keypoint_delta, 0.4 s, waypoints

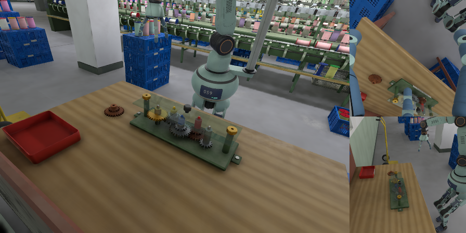R -92 191 1027, 0 100 0, 95 0 -32, 142, tips 0 -82 147, 71 41 147, -71 41 147. Base. Camera 446, 4 55 83, 100 -8 0

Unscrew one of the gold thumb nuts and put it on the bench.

R499500499500501501500501501 B603455444
